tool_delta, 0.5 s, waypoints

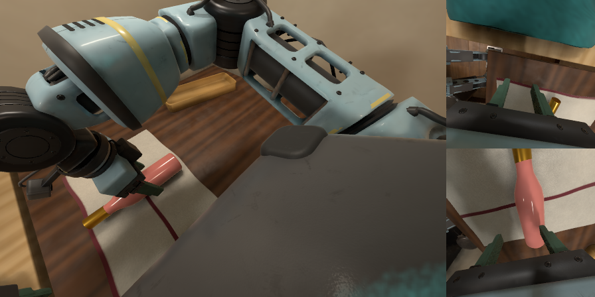R -175 315 151, 18 96 19, -72 0 70, 76. L -252 304 -63, 0 100 1, -72 -1 69, 44. Base. Camera 1220, 0 80 60, 100 0 0

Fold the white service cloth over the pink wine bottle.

R461415540501525501475 L447479547500500500500 B500500500
